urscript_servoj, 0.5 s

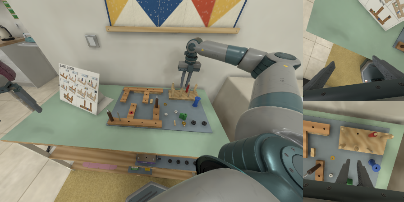R joints 105 72 -101 94 -85 93 -125, 557 -535 172, 0 1 -100, -54 -84 -1, 24. L joints 107 49 -96 92 102 -97 43, 632 335 252, 0 0 -100, 0 -100 0, 128. Torso joints 661. Base. Head -28 43. Camera 126 -39 592, 64 -34 -69, -47 -88 0
servoj([1.8257, 1.2498, -1.7578, 1.6479, -1.4783, 1.6151, -2.1801]) # right
rq_move(207) # right
servoj([1.8724, 0.8509, -1.6724, 1.5993, 1.7738, -1.6900, 0.7515]) # left
rq_move(0) # left
set_torso([0.661])
set_base([0.000, 0.000, 0.0000])
set_head([-0.4880, 0.7562])

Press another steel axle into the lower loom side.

servoj([1.7956, 1.3004, -1.7914, 1.4775, -1.5093, 1.5694, -2.4015]) # right
set_base([0.000, 0.000, 0.0004])
